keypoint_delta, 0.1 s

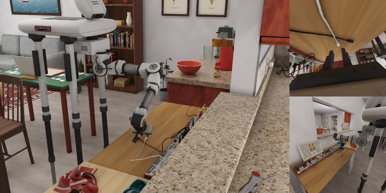R -6 788 1566, 17 71 69, -97 0 23, 24. Base. Camera 1564, 0 33 94, 100 1 0

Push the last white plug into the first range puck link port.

R500500500500501499500501499 B500500500
